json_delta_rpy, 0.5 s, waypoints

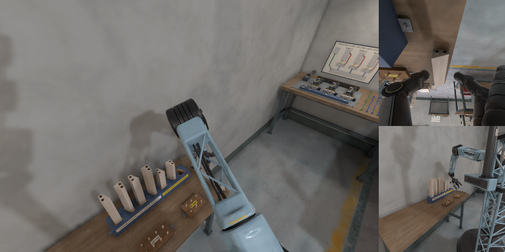R 720 9 73, -41 -30 -86, 60 -80 0, 58, tips 0 -42 176, 30 123 159, 0 39 178, -30 124 157. Base. Camera 25 193 1021, 76 -10 -64, -13 -99 0

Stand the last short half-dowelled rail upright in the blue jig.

{"arm": {"position": {"x": 0.3, "y": 3.6, "z": -37.2}, "rotation": {"roll": 0.5, "pitch": -0.1, "yaw": -0.5}, "grip": 0.35, "thumb": {"thumb_x": 0.0, "thumb_y": 3.5, "thumb_z": 0.0}, "index": {"index_x": 0.0, "index_y": 2.0, "index_z": -1.9}, "middle": {"middle_x": 0.0, "middle_y": -3.5, "middle_z": 0.0}, "ring": {"ring_x": 0.0, "ring_y": -0.4, "ring_z": 0.5}}, "base": {"forward": 0.1, "left": 0.0, "turn_left": 0.0}}
